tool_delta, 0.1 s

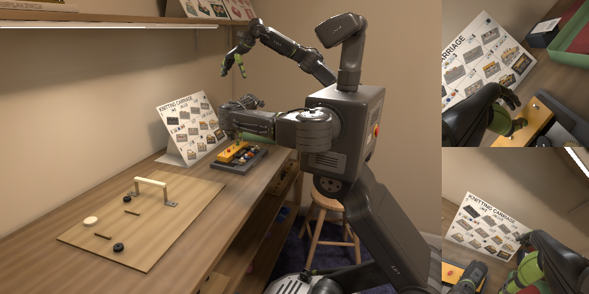R 54 190 1365, 0 100 0, -80 0 59, 96, tips 15 -12 123, 21 106 124, 4 106 125, -13 107 122, -28 104 102. L 62 489 1341, 0 100 0, 71 0 -71, 22, tips 15 -28 125, 24 -65 125, 6 -66 125, -10 -41 64, -21 -39 59. Base. Camera 574, -1 37 93, 100 1 0

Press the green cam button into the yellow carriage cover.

R500499500t500500500 L499499508500500500499t500500500i500500500r500500502l500500500 B500500500
